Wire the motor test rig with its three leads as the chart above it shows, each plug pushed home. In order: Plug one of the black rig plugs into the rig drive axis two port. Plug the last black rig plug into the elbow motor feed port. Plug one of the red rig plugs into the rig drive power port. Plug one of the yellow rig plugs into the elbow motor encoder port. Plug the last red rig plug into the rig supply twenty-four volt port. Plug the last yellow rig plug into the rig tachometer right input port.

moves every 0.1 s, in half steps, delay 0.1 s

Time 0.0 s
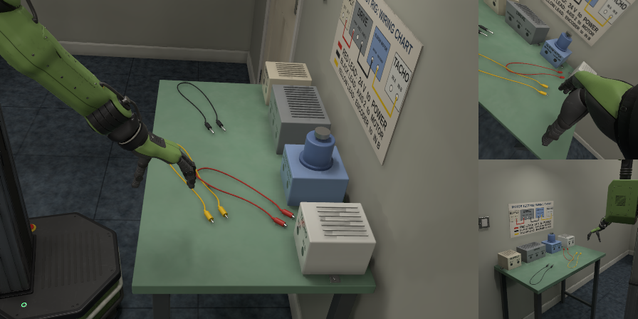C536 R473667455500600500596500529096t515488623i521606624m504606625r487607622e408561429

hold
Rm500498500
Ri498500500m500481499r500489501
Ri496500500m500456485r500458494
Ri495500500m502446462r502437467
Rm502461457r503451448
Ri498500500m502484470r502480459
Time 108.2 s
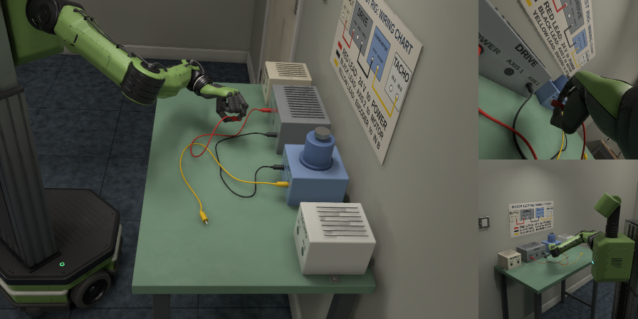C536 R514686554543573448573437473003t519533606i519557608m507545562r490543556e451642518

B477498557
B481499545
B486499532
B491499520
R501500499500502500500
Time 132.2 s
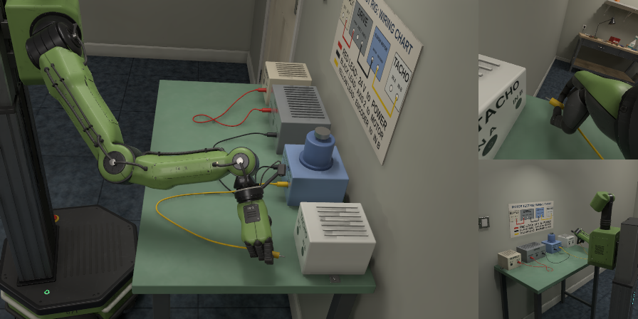C536 R537697432534594490500489401003t519534606i519557608m507545563r490543555e447669469

R514508514499490499500
R508504509500494500500
hold
R503500503
hold
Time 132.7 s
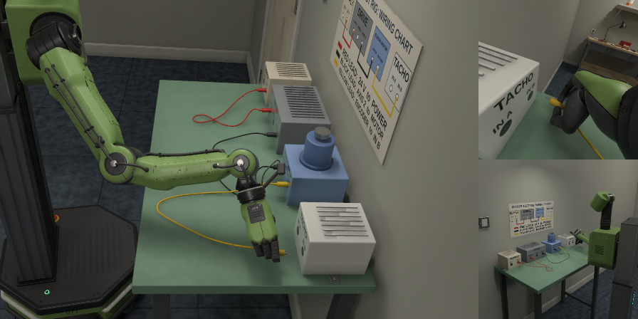C536 R540699434535593492508488401003t519534606i519558608m507545563r490543555e447670470

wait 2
R503498500497496500500
R506498500497492500500
R508500503496490501500
R511500503496486501500
R515500505493484501500
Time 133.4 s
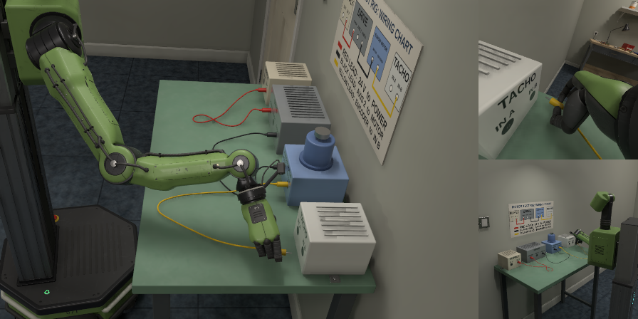C536 R541699434535593492512487402003t519534606i519558608m507545563r490543555e447671470

R514498503493484501500
R514498503493484501500t500505498
R514498503493484501500
R511500503496488501500
R508500503497492500500
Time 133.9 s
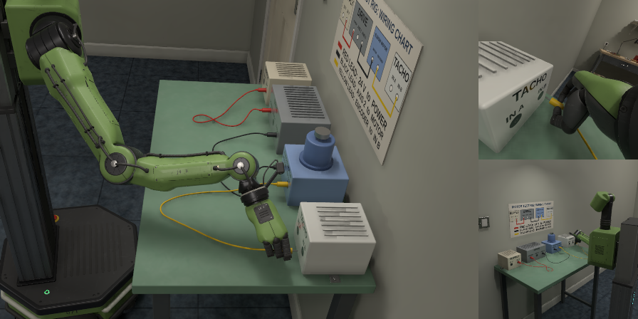C536 R545698435535593491526481405003t519533606i519557608m507545563r490543555e447671471

R510500502500496500500
R510500502
R510500502503500500500
R510500502503500500500
R507500502503500500500
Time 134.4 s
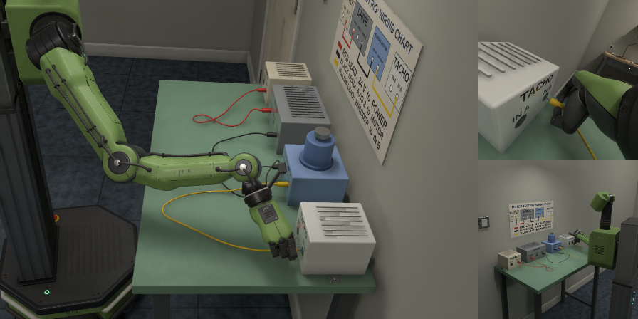C536 R547699436535593492529481406003t518533606i519557608m507545563r490543555e449670472

R506500503
hold
Rt501508496i502491495
R501498501t501509495i502490494
Rt501511495i502488493
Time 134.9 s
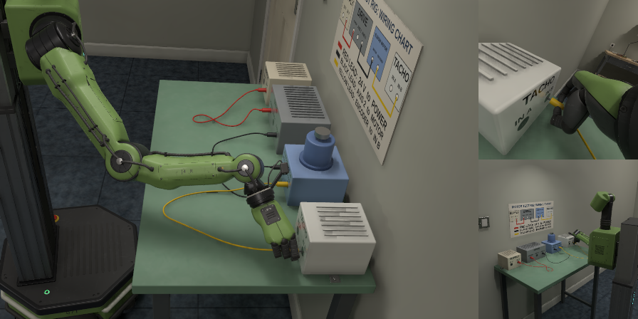C536 R548699436535594493529482406003t518533606i519558608m507545563r490543555e450670473

Rt501512494i502486492
Rt502514493i503485491
Ri503485490
R506498503501500501500
R508498503503500500500
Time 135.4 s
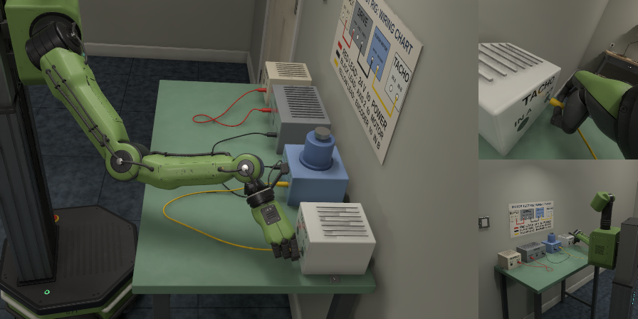C536 R548699435535594493529482406002t519534606i519558608m507545563r490543555e451670473

R511498506503500500500
R510498504
R511496506503498500500
R513496507
R514498506503500500500
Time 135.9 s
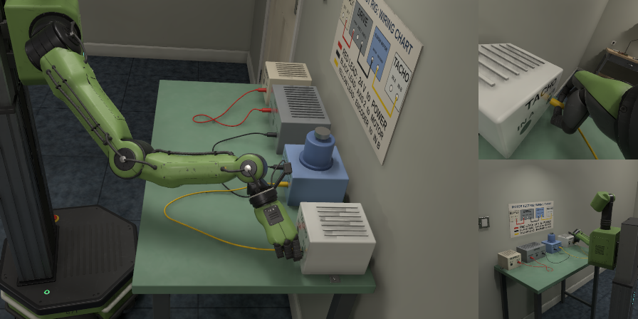C536 R549699436534594495529485405002t518534606i519558608m507545563r490543555e453668474

R514498506
R517496509503498500500
R517496509503498500500
R517494509
R518494507503498497500t502514492
